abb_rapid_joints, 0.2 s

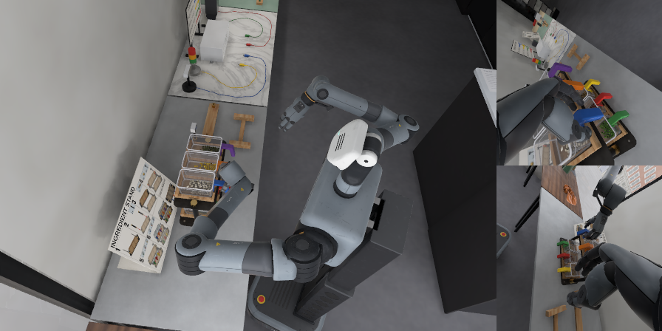R joints -50 56 51 140 105 -71 -68, 330 -398 380, 29 -11 -95, 33 94 0, 44, tips 16 16 124, 26 77 125, 6 77 124, -13 41 66. L joints 77 42 -95 118 44 -53 32, 469 -62 278, 21 25 -95, -32 93 17, 44, tips 16 -16 123, 26 -77 125, 6 -77 125, -15 -77 121. Torso joints 857. Base. Camera 142 534 1462, 20 -51 -84, -90 -43 5
T_ROB_R: MoveAbsJ [-50.4,56.3,50.6,139.8,104.5,-70.8,-68.2], vmax, fine, tool0;
T_ROB_R: g_MoveTo 44.1;
T_ROB_R: Set_thumb [16.4,16.1,123.8];
T_ROB_R: Set_index [26.2,76.7,125.0];
T_ROB_R: Set_middle [5.6,76.8,124.5];
T_ROB_R: Set_ring [-13.1,40.5,66.4];
T_ROB_L: MoveAbsJ [77.1,41.6,-94.6,118.4,43.8,-52.9,32.3], vmax, fine, tool0;
T_ROB_L: g_MoveTo 44.0;
T_ROB_L: Set_thumb [16.5,-16.2,123.4];
T_ROB_L: Set_index [26.2,-76.6,124.7];
T_ROB_L: Set_middle [5.6,-76.9,124.5];
T_ROB_L: Set_ring [-15.3,-76.8,121.1];
Set_torso [857.4];
Set_base [0.0,0.0,0.0];

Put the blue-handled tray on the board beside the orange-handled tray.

T_ROB_R: g_MoveTo 44.0;
T_ROB_R: Set_thumb [16.5,16.2,123.8];
T_ROB_R: Set_ring [-13.2,40.5,66.1];
T_ROB_L: MoveAbsJ [77.3,41.6,-94.4,118.6,44.1,-53.1,32.3], vmax, fine, tool0;
T_ROB_L: g_MoveTo 45.7;
T_ROB_L: Set_thumb [16.5,-14.1,123.4];
T_ROB_L: Set_index [26.7,-79.7,124.7];
T_ROB_L: Set_middle [5.6,-79.9,124.5];
T_ROB_L: Set_ring [-15.9,-79.8,121.1];
